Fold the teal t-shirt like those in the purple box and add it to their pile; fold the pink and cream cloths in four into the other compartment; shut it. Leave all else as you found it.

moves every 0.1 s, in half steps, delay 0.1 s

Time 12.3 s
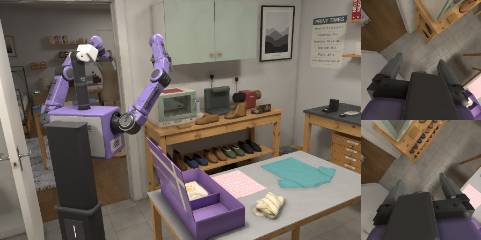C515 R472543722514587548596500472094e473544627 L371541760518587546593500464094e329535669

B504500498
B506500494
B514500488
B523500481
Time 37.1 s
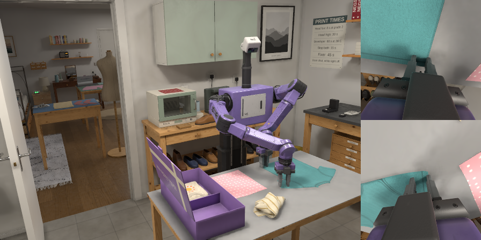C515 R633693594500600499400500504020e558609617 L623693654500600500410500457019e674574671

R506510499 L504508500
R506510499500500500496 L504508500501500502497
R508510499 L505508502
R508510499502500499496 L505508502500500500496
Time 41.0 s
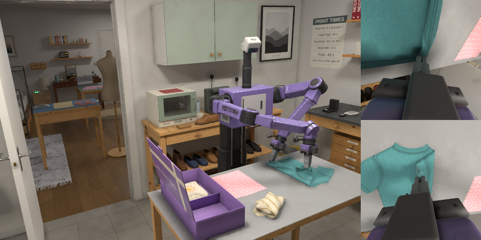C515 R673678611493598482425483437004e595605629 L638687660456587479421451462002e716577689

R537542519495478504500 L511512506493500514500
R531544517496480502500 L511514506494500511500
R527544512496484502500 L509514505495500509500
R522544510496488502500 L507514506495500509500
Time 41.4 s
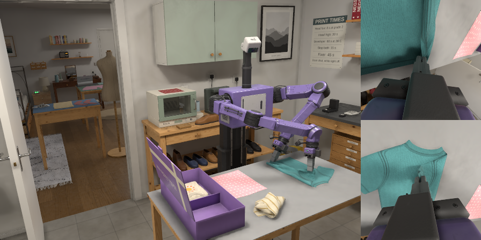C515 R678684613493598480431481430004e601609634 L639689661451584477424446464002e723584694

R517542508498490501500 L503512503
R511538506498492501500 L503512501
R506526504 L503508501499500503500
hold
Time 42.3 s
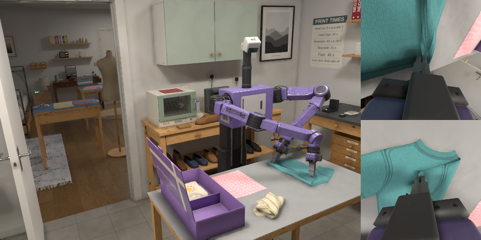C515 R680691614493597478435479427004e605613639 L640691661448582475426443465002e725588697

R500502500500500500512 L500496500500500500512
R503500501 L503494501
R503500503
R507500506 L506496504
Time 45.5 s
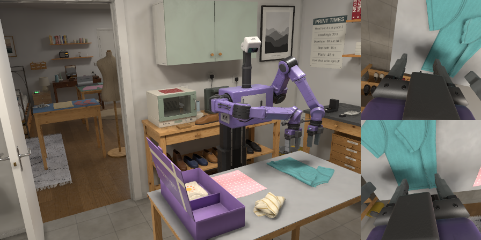C515 R657660644500600499410500455070e578592620 L706665660497600499420497440070e667542692

L539498478
hold
hold
R498500501500500500500
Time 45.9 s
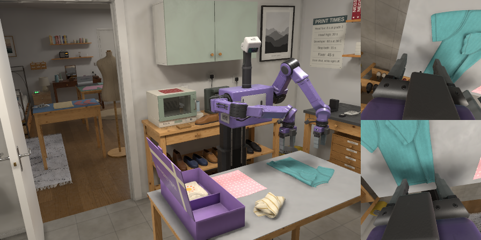C515 R654660646500600500410500457070e576591620 L710664658500600500421500439070e668544690

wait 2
R500500500 L497500499
L496504495498502501500
L490512483494504501500
L481522462486508504500
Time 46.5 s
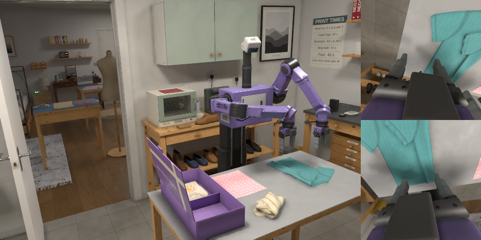C515 R654660646500600499410500457070e576591620 L709665657499600499420499440070e669544690

L469534439478512505500
L457542418469514505500
L446548399461516506500
L442546384456512504500
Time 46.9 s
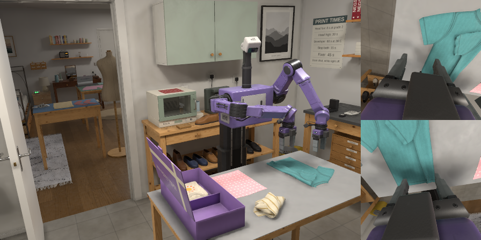C515 R654660646500600499410500457070e576591620 L704670648496599488417491445070e676546688

L444538374452506501500
L452526372453498497500
L468514379457488491500e614552511
L488502394465478489500e617562518
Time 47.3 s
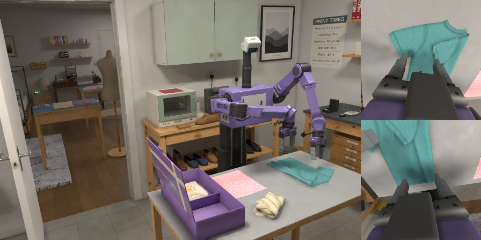C515 R654660646500600499410500457070e576591620 L695676629494593465415477452070e692552688

L509496417478468486500e621570527
L531492447494462487500e624578537
L549492478509460490500e618582544
L561492508524462494500e609584552
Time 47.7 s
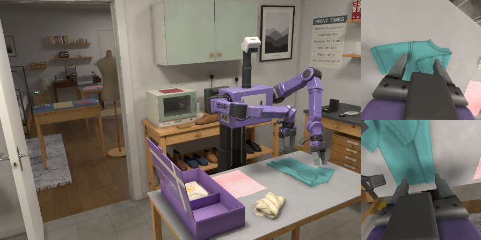C515 R654660646500600499410500457070e576591620 L697676616509589455424477439070e710563692

L566494534533468501500e596582558
L564492555543474507500e584578561
L559490568545480513500e572572564
L552488573543486518500e558562562
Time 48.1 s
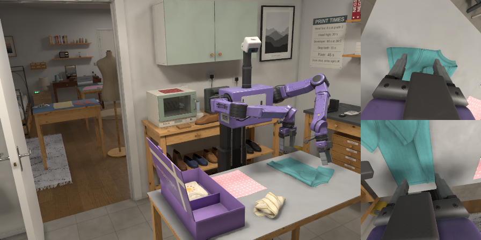C515 R654660646500600499410500457070e576591620 L706675620515595472434488426070e725576701

L543486573539494520500e545550557
L536486567533498520500e535542550
L529486555526500519500e527534541
L520488541520502515500e519524533
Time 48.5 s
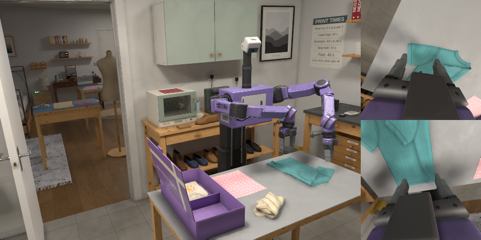C515 R654660646500600499410500457070e576591620 L713673631505600493438498422070e732583709

L514492527e512514521
Le505510506
L502498505503500501500
hold
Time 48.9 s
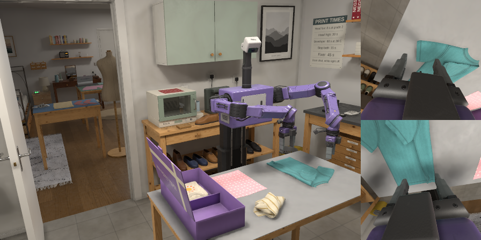C515 R654660646500600499410500457070e576591620 L715672636500600500437500422070e733585712

hold
hold
R511510519500500500497 L499506498500500500497
R522522539 L499512498500500500494
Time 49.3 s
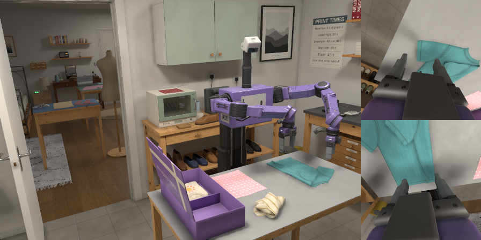C515 R654660646500600499410500457068e576591620 L715672636500600500437500422067e733585711

R531532554500500500496e547520516 L499516498
R535534559500500500494 L499518498500498500497
R536536561 L501518497
R534536562500500500497 L501518497500498500497
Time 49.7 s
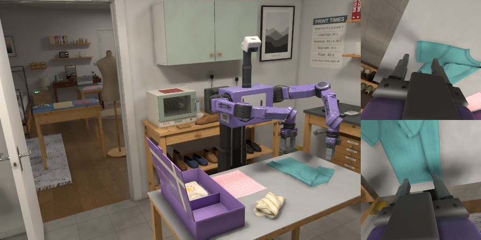C515 R660665655500600500410499457061e584594623 L715674635500600500438500422061e733586710

R534536562 L501516497
R535534563501500497497e552522529 L499518498
R537536563e550526533 L499518498
R534536562e550530535 L499518498500500500495
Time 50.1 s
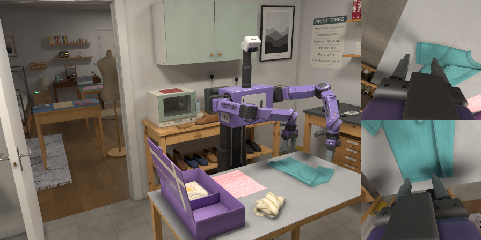C515 R666671664500600500410500457055e593597627 L715677635500600500438500421058e732587709

R536536561e549526537 L501516497
R534534562500500500495e548526540 L501516497500498500497
R534534562 L501518497
R533534560 L499518498
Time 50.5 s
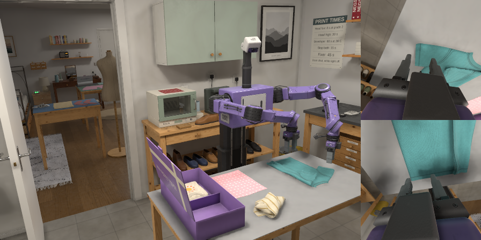C515 R671676674500600500410500457050e601601633 L715680634500600500439500421050e732588708

R524526544
hold
hold
L499500498
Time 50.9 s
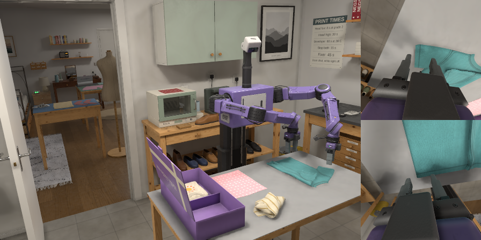C515 R675680679500600500410500457050e605603637 L715682634500600500439500421050e732589707

hold
hold
R500518500500500500491 L500516500500500500493
R499538498500500500483e499526503 L500530500500500500486
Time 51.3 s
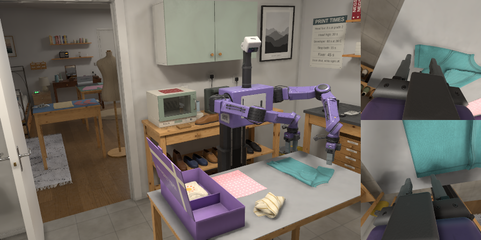C515 R675680679500600500410500457041e605603637 L715682634500600500439500421049e732589707

R499550498e503534507 L498542501500498500500
R498552496500500500492e501534506 L498544501500498500494
R499546498e501528506 L497540499
R499540498 L500534500
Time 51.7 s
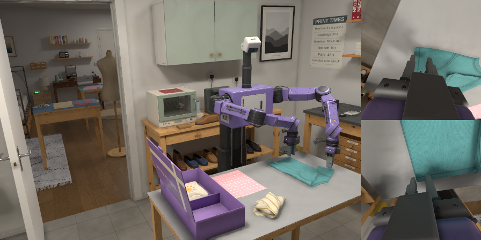C515 R674689679500600500410500457025e605608638 L715689634500600500440500420030e731592705

R500534500 L500528500
R500528500 L500522500
R500522500 L498518501500498500500
R498518501 L498516501
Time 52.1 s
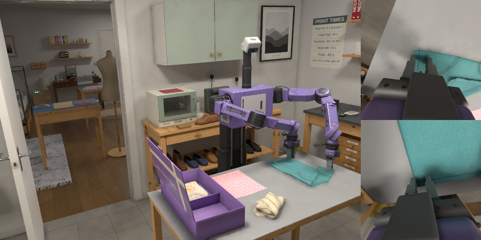C515 R674693679500600500410500457025e606611639 L715693634500600500440500420030e731594704

L497510499
R497508499500500500495 L498506496500500500495
R495508498 L498506495
R495508498500500500497 L497504493500500500495
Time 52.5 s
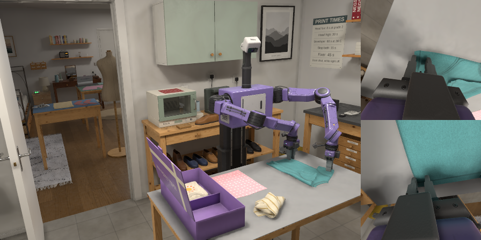C515 R674693679500600499410500457020e606611639 L715693634500600500440500420025e730595704

R494508496 L497504493
R494508496500500500496 L495504494500500500496
L495504494
R494508496500500500497 L495506494500500500495
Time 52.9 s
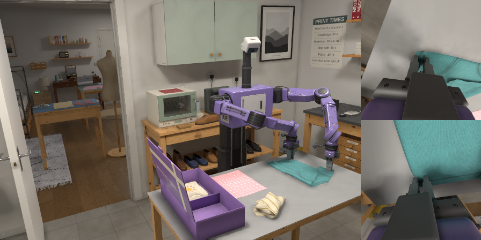C515 R674693679500600499410500457015e605610639 L714693633500600500440500420017e730595703

R493508494 L494504492
R491508495 L494504492
hold
hold
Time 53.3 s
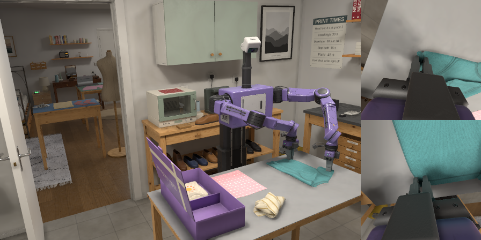C515 R673693678500600499410500457012e605610638 L714693632501600500440500420012e729595702

R496508495
R496508495500500500494 L498504496500500500494
R498508496500500500494 L499506498500500500494
R498508496
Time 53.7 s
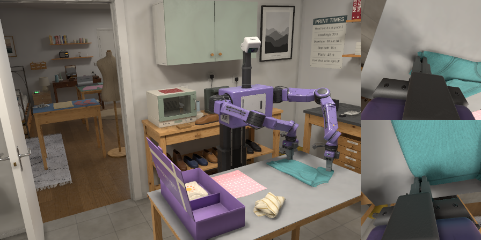C515 R672693678500600500410500457004e604610638 L713693632501600500440501420005e729595701

hold
hold
L499504498501500502490
hold
hold
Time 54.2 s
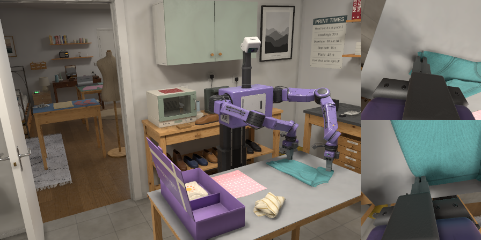C515 R672693678500600500410500457004e604610638 L713693632501600500440500420004e729595701

hold
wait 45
R498504496500500500500 L499492498500502500500
R497500497501500497500e490506493 L496480495500504500500e501494508
R496494495 L490466493499506498500e503486507
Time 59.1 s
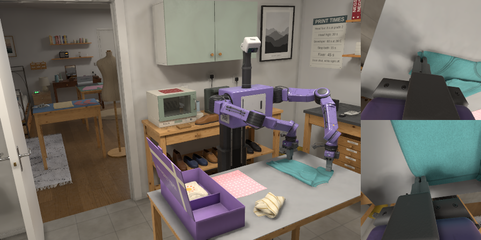C515 R672693678501600500410501457004e604610637 L713692631500600500439500420004e729594701

R494490496502500495500 L485458491499508498500e501484502
R491484495503500492500 L479452492501512497500e498476501
R489482496505500491500 L475450489501514497500e495478494
R489480494506500489500 L469446485500518496500
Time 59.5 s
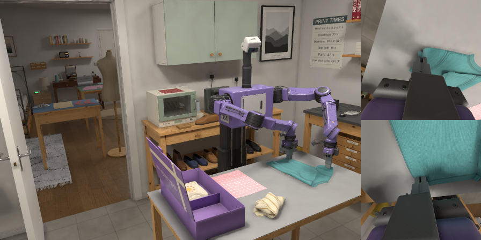C515 R671691677504600501410504457004e601610635 L710685630501600500436501424004e729591702

R486482493507500486500 L463448481500520496500
R485482491508500483500 L457450477501524493500
R481482491510500483500 L450452476501528493500
R480482489511500480500 L444456472500532491500
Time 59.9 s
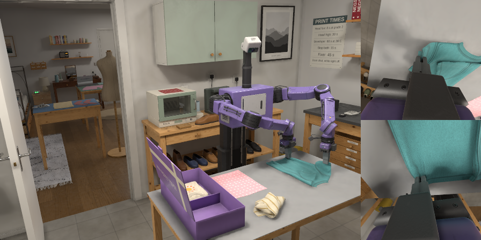C515 R669688676514599506411515457004e595609630 L703676627505600500425504434004e727587699

R477486488512500477500e432512460 L439462470502536490500e471484465
R475488489513500475500 L435470467502538490500e466488458
R475492489515500474500 L433478466502538490500e463492455
R475494489515500474500 L430486465500540491500e463498455
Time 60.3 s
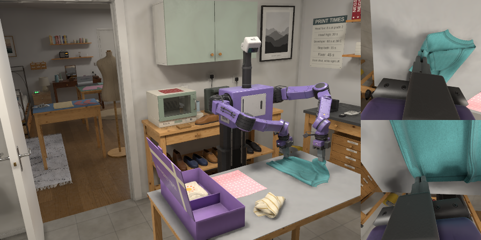C515 R665686675525596511413528459004e584611624 L694672623510600499415508448004e721584693

R475496487515500474500 L429496464500540489500e457500453
R475500487513500475500 L430506465500540489500e457510453
R475504489513500475500 L433514466500538489500
R477506488512500477500 L438522469500536491500
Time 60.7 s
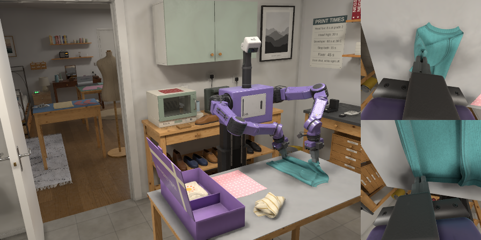C515 R661686673539590518418543461004e571615620 L683672617515599497407513467004e714585686

R478510490512500477500 L441530471501534493500
R481512491509500481500 L449536474501530493500
R482514493508500483500 L454540479499526494500
R484514494507500486500 L461544482499522494500e469534474
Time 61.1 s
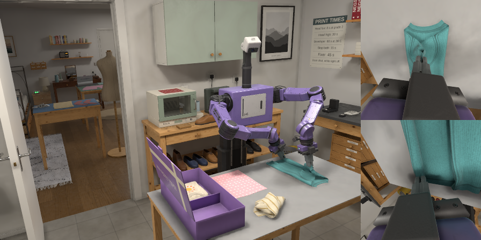C515 R658688671549584523424554464004e560619620 L674677613519598495403517484004e707588679

R487514495507500486500 L467544484500520496500
R491514495506500489500 L472546486500516496500
R494516496505500491500 L477544488499512498500
R495514498 L483544492499510498500
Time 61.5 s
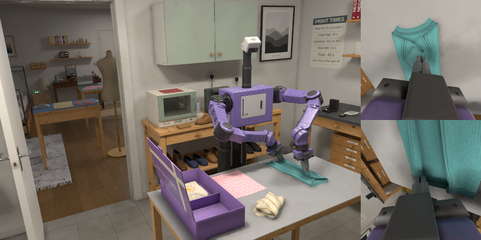C515 R656690670554580525428560466003e555622621 L670684611520598493402520493004e702594676

R495514498502500495500 L489540494499508498500
R497510499 L492528497
hold
hold
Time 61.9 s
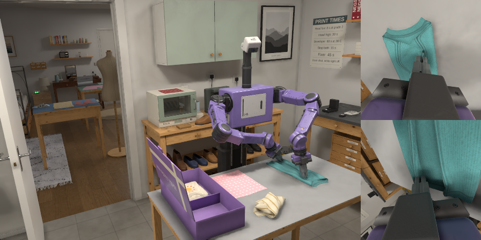C515 R656691670556579526429562466004e553623621 L668689610521597492402521496004e700597675

hold
hold
R499500498501500502505 L502500499500500500510
R497500499501500502509 L500500500500500500512
R497498499 L499500498
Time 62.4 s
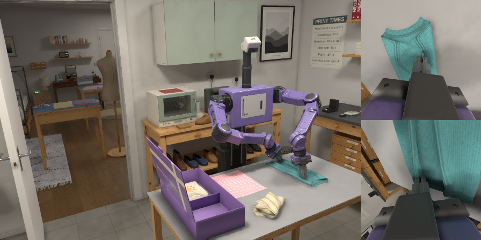C515 R656691670556578527429562466012e553622621 L668689610521597492402521496016e700597675

R495500498 L497500497
R494500496497500503500 L492500497
R490500493 L488498497
R486500493496500506500 L482498495
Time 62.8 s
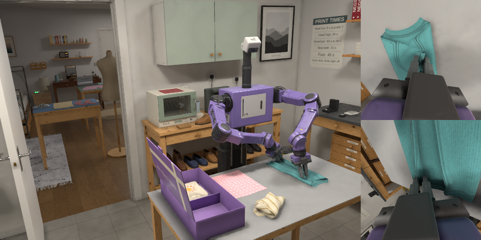C515 R655691670556579526429561466012e552622621 L667690610521597492402521496016e699597674

R483500492 L478498495
R481500491496500506500 L473498494e483508490
R477500488496500506500 L472498497
R475500487496500506500 L474496501
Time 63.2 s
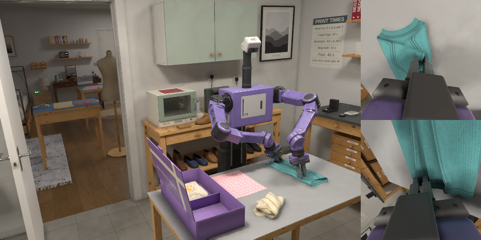C515 R652691668553581525427558465012e551620620 L663689609521597492402521496016e697597673

R475498487496498506508e481490497 L479494503501500502506
R469488485492492508500 L488484508502506504500
R465474485487486510511 L494472511503510507509
R459456481482482513500 L503454516504516509500
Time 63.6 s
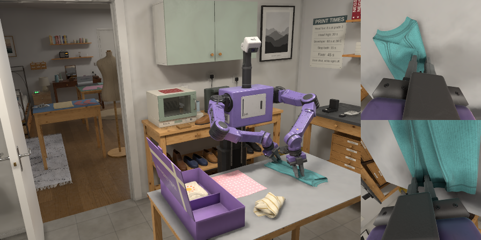C515 R647689666549584523426554461028e548617619 L661687610519598492402519498029e697596673

R454442481481480515507 L510440522504516514506e546470525
R454436481481478515500 L515436528504518514500e554468533
R455440483480476513503 L517440534504520514503e556472537
R460452483479470512500 L523452542505526511500e558478542
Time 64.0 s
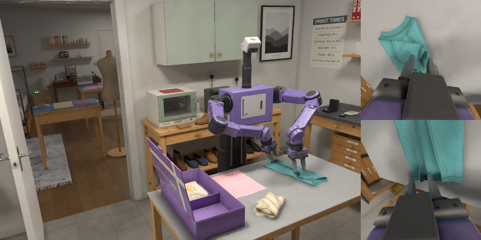C515 R641681663541589520427545449038e546606617 L662679613513599493401513507038e705591678

R462464484478462510503 L529462551505534511503e564484550
R465474485480458509500 L541472567504542509500e575490565
R466480487480456509503 L551476580504544509503e585494583
R468484488479454507500 L559480594504546509500e585498593
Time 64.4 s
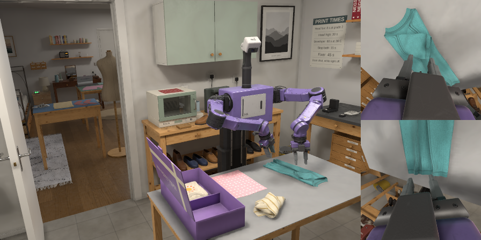C515 R635675661533593516437535431044e544600617 L667673621506600493404508525044e717589687

R468484488479454507503 L561482602504546509503e584502605
R471486489479454507500 L557484604504546509500
R474490490482454508503e500484500 L548486603504546509503
R481494491481454506500 L531490595504546509500
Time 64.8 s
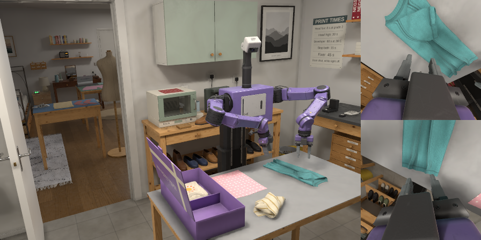C515 R630673659524596513458522412050e544596617 L678670639498600494414502551050e730589703

R486496493481456506500 L518494584504544509500
R491496495485468505500 L506498558502532505500
L501500532
L499500513503508501500
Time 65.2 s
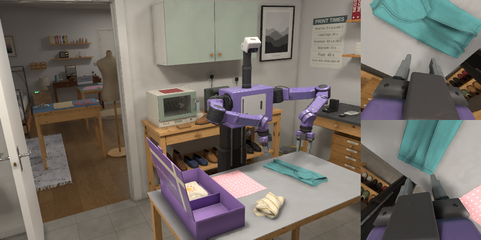C515 R628672658520598509475514404050e545594617 L680669649494600496425498566050e735590714

L499500503
hold
hold
R500502500498488501500 L492502517500506500500
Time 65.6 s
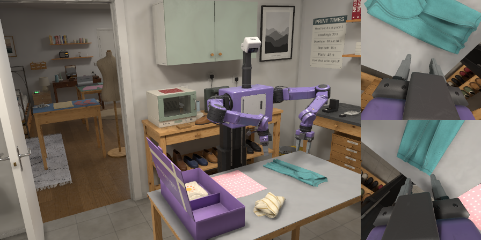C515 R628672658519598508476513404050e546594617 L680669650493600497427497568050e735590714

R500502500495474502500 L484504533498514501500
R500504500493464503500e513506499 L475506548498520501500
R501506502493460503500 L471508552496522502500
R502508504493458503500 L469510553496524502500
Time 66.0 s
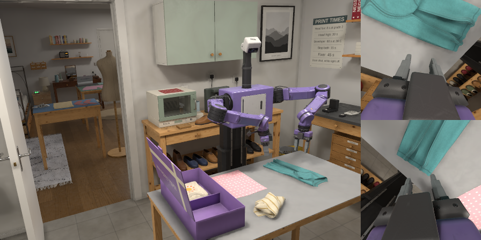C515 R628673658516598508491510401050e547594617 L677670656493600497433498574050e736591717

R503510503492458501500 L466514552498524501500e505518517
R506514504490458502500 L464518553498524501500e504518514
R509516505490458502500 L462522552498522501500
R511518506490458502500 L457526552496522502500
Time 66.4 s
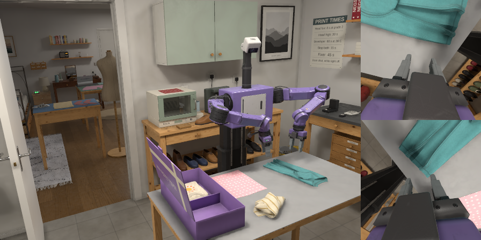C515 R628674659514599507511506401050e551595616 L673672663492600496442498581050e737593719

R514522507493458503500 L454530549496522502500
R517524508493458503500 L449532547498524501500
R519526509493460503500 L447532543498522501500
R516520506494472501500e529516502 L460524533498516501500e496520480
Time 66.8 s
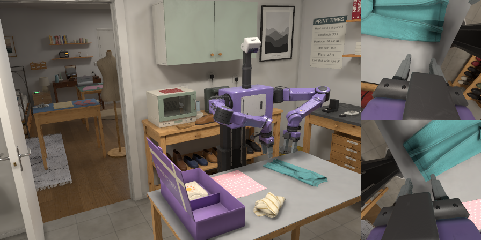C515 R631678660510599506534502406050e557597616 L666676671491600496452500588050e736595717

R509512505496484500500e519514503 L478514519
hold
R501500502
hold
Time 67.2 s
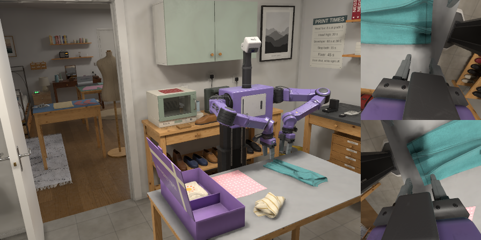C515 R632680660510599504543500410050e559598616 L662679674491599495457500590050e736597716

hold
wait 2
R495510489500496500497 L483510492500496500496
R489518476500490500500 L469520483502490499493
R486526469499486503496 L459526477502486499500
